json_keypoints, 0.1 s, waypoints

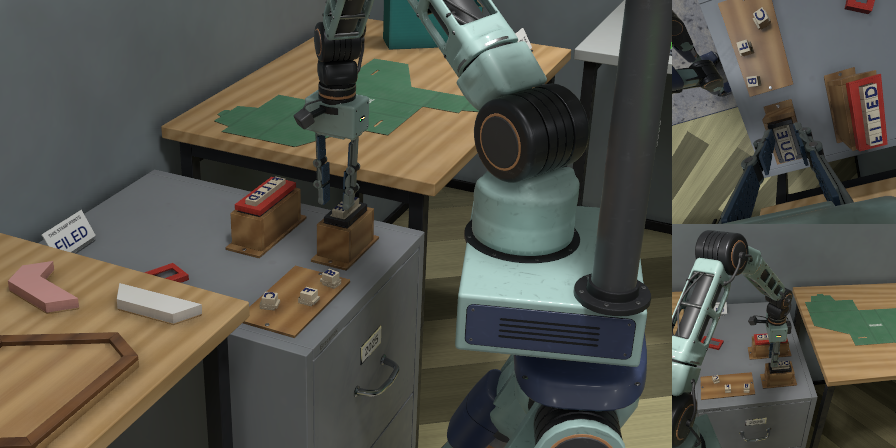R 354 -432 836, 1 0 -100, 95 -30 1, 35. Base. Camera 40 1317 1694, 16 -87 -46, -98 -18 0
{"arm": {"points": [352.7, -431.3, 955.6, 327.2, -423.3, 835.4, 379.8, -439.9, 835.8]}, "base": [0.0, 0.0, 0.000]}

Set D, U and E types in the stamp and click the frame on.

{"arm": {"points": [389.2, -413.6, 972.0, 346.4, -400.6, 851.9, 432.7, -426.4, 852.1]}, "base": [0.7, -0.3, 0.000]}
